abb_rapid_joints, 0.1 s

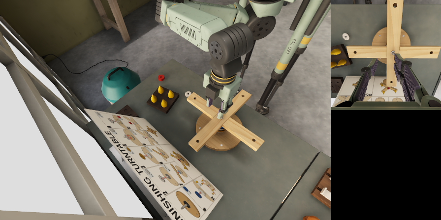R joints 42 107 -71 112 -67 101 -105, 626 125 158, 1 -1 -100, 0 100 -1, 43. Torso joints 568. Base. Camera 914 292 661, -27 -47 -84, -73 67 -14
MoveAbsJ [41.9,107.0,-70.6,111.8,-67.3,101.3,-105.0], vmax, fine, tool0;
g_MoveTo 42.5;
Set_torso [567.7];
Set_base [0.0,0.0,0.0];

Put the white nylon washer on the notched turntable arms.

MoveAbsJ [48.8,106.0,-66.6,119.7,-64.4,102.0,-103.1], vmax, fine, tool0;
Set_base [-0.1,0.0,0.0];
